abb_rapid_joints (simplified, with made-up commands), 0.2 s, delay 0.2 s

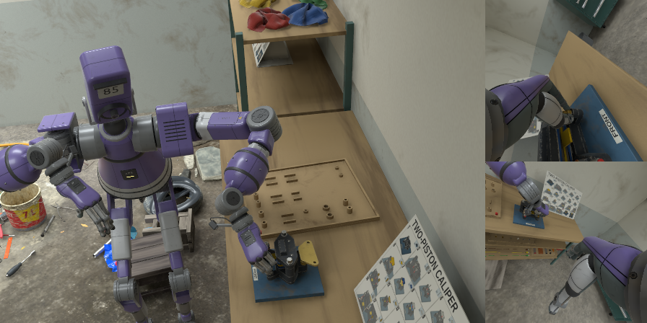R joints 130 42 -65 111 -88 81 -156, 481 -55 1089, 0 1 -100, 67 74 1, 96, tips 15 -12 123, 21 106 124, 4 106 125, -13 107 122. L joints -30 116 48 108 44 -63 51, 568 398 894, 3 50 -87, -100 0 -3, 1, tips 15 -35 124, 16 -58 125, 7 -44 73, -10 -40 65. Torso joints 344. Base. Camera 1687 237 2014, -83 8 -55, 15 99 -7
T_ROB_R: MoveAbsJ [129.9,42.3,-65.3,111.3,-88.2,81.1,-155.7], v10, fine, tool0;
T_ROB_R: g_MoveTo 96.0;
T_ROB_R: Set_thumb [15.0,-12.0,123.1];
T_ROB_R: Set_index [21.1,105.6,124.2];
T_ROB_R: Set_middle [4.0,106.3,125.3];
T_ROB_R: Set_ring [-12.5,106.7,121.6];
T_ROB_L: MoveAbsJ [-30.4,116.3,47.5,108.4,44.2,-63.4,51.3], v10, fine, tool0;
T_ROB_L: g_MoveTo 0.6;
T_ROB_L: Set_thumb [15.2,-35.1,124.3];
T_ROB_L: Set_index [15.9,-57.7,125.0];
T_ROB_L: Set_middle [6.5,-43.8,73.3];
T_ROB_L: Set_ring [-9.8,-40.5,64.8];
Set_torso [344.3];
Set_base [0.0,0.0,0.0];

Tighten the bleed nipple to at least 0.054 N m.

T_ROB_R: MoveAbsJ [130.0,42.2,-65.3,111.3,-88.2,81.2,-155.7], v10, fine, tool0;
T_ROB_L: MoveAbsJ [-27.3,108.3,45.9,110.3,44.7,-49.0,33.2], v200, fine, tool0;
T_ROB_L: g_MoveTo 0.0;
T_ROB_L: Set_thumb [16.2,-50.4,118.6];
T_ROB_L: Set_index [18.0,-42.8,119.9];
T_ROB_L: Set_middle [6.6,-43.8,69.0];
T_ROB_L: Set_ring [-9.8,-40.5,60.5];
